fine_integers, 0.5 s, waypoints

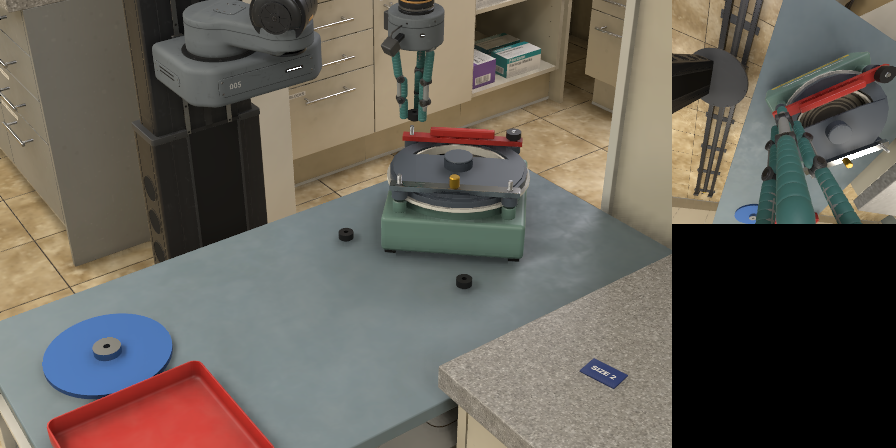R 382 232 177, -1 0 -100, 41 91 0, 26. Base. Camera 1741 -803 993, -72 45 -53, 55 84 -3
38208,23172,17745,-6649,-30640,18,2551,0,0,0

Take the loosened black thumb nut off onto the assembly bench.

37856,32867,17805,-20523,-23747,174,2106,2,0,1
